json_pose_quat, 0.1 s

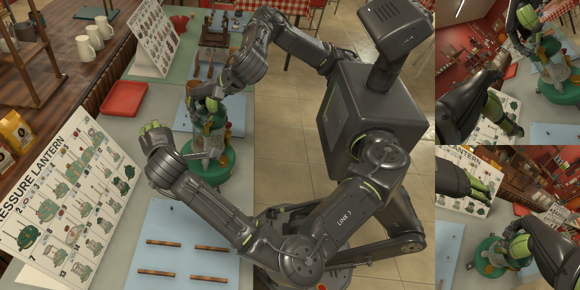R 479 79 279, 2 1 -100, 90 -44 2, 10, tips 26 41 121, 24 66 125, 7 66 125, -10 41 64, -22 39 58. L 564 189 244, 13 -35 -93, -36 85 -38, 96, tips 15 24 116, 21 -118 117, 4 -118 118, -12 -119 114, -28 -114 95. Base. Camera 411 702 808, 3 -71 -71, -99 -9 5
{"right": {"position": [0.479, 0.079, 0.279], "rotation": [0.002, 0.848, 0.529, 0.012], "gripper": 0.010, "thumb": [0.026, 0.041, 0.121], "index": [0.024, 0.066, 0.125], "middle": [0.007, 0.066, 0.125], "ring": [-0.010, 0.041, 0.064], "little": [-0.022, 0.039, 0.058]}, "left": {"position": [0.564, 0.189, 0.244], "rotation": [0.029, -0.193, 0.962, -0.189], "gripper": 0.096, "thumb": [0.015, 0.024, 0.116], "index": [0.021, -0.118, 0.117], "middle": [0.004, -0.118, 0.118], "ring": [-0.012, -0.119, 0.114], "little": [-0.028, -0.114, 0.095]}, "base": [0.000, 0.000, 0.000]}

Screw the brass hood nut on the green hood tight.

{"right": {"position": [0.474, 0.077, 0.275], "rotation": [0.003, 0.847, 0.532, 0.006], "gripper": 0.042, "thumb": [0.013, 0.015, 0.125], "index": [0.024, 0.073, 0.125], "middle": [0.007, 0.072, 0.125], "little": [-0.022, 0.039, 0.059]}, "left": {"position": [0.563, 0.188, 0.244], "rotation": [0.029, -0.193, 0.962, -0.188], "thumb": [0.016, 0.024, 0.116], "index": [0.021, -0.118, 0.116], "little": [-0.028, -0.116, 0.093]}}
